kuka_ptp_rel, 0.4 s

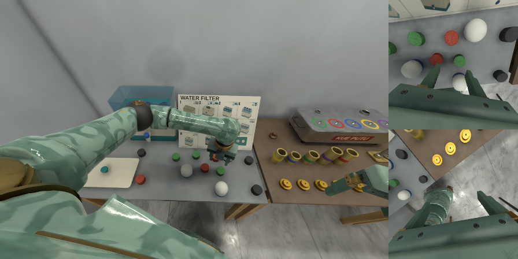R joints 94 72 -88 124 -126 110 -163, 385 -318 270, 0 0 -100, 0 -100 0, 110. L joints 74 19 -90 91 99 -100 107, 446 48 111, 0 0 -100, 3 -100 0, 59. Torso joints 344. Base. Head 24 48. Camera 136 32 639, 61 27 -74, 41 -91 0

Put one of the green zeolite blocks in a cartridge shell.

R: PTP_REL {A1 -0.02, A2 0.05, A3 0.00, A4 -0.01, A5 0.01, A6 -0.04, A7 -0.04}
L: PTP_REL {A1 -4.61, A2 -4.02, A3 -1.13, A4 -6.33, A5 -5.98, A6 4.33, A7 -2.80}
